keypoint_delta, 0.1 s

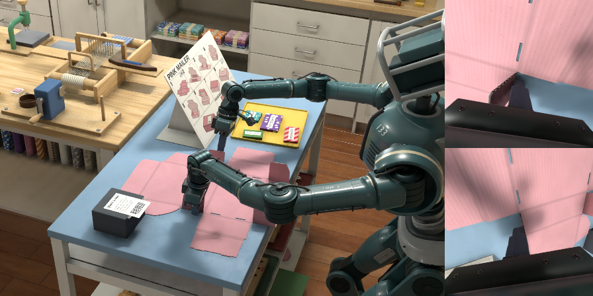R 21 1138 1680, -17 95 -26, -23 -30 -93, 0. L -52 1184 1427, -8 98 17, -27 14 -95, 0. Base. Camera 1199, 1 56 83, 100 -3 0

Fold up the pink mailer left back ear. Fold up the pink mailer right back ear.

R491502468502501505501502505 L500503502502500503502500503 B500500500
